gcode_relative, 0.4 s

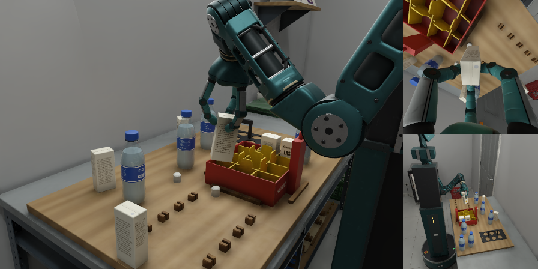R 19 -384 233, -3 -17 -99, 99 15 -5, 28, tips 0 -24 152, 22 13 152, -15 9 149. Base. Camera 595 -11 434, -76 -57 -32, -61 79 3

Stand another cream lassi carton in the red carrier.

G91 G1 X-92.3 Y-23.0 Z3.1 A2.1 B-1.2 C-15.6 S13.0
M100 (thumb) 0.0 1.0 0.0
M100 (index) 0.0 0.0 -1.0
M100 (middle) -1.1 1.1 2.1
